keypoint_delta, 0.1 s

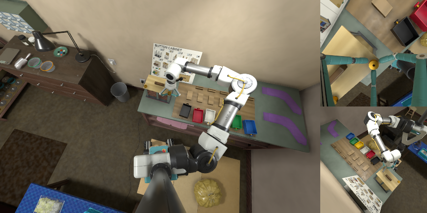R 72 871 432, 0 100 0, -6 0 -100, 33, tips 0 -23 168, 20 12 167, -19 11 167. Base. Camera 1031, 0 94 35, 100 0 0

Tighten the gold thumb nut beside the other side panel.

R500499500500499491501499508t500505500i496498500m504498500 B500500500
